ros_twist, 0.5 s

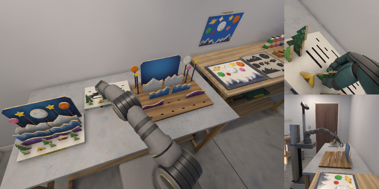R 665 209 59, 1 3 -100, 100 1 1, 17, tips 13 25 105, 18 54 105, 3 54 106. Base. Head -18 49. Camera 14 135 760, 62 -20 -75, -31 -95 0

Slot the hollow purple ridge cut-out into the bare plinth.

twist: {linear: {x: -0.017, y: -0.046, z: 0.096}, angular: {x: 0.00, y: 0.00, z: 0.00}}
gripper: {position: 0.017}
thumb: {thumb_x: 0.000, thumb_y: 0.000, thumb_z: 0.000}
index: {index_x: 0.000, index_y: 0.000, index_z: 0.000}
middle: {middle_x: 0.000, middle_y: 0.000, middle_z: 0.000}
cmd_vel: {linear: {x: 0.000, y: 0.000}, angular: {z: 0.000}}
head: {pan: 0.00, tilt: 0.00}
